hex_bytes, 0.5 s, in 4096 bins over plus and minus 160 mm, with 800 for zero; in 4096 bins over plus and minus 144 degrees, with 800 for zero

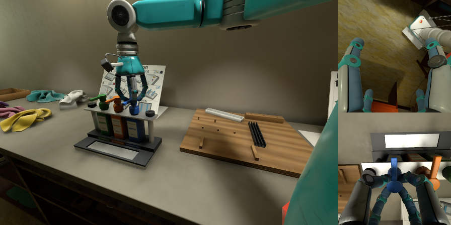R -116 126 411, 0 100 0, -41 0 91, 21, tips 0 -17 123, 17 0 123, 0 17 123, -17 0 123. L -403 -101 -119, 0 100 0, 70 0 71, 126, tips 0 73 123, 73 0 123, 0 -73 123, -73 0 123. Base. Head -46 23. Camera 1116, 0 39 92, 100 0 0

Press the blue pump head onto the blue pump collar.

7FF8047BC800800800F44800800800800800800800800800800800800800800800800800800000800800800800800800800800800800800800800800800800800
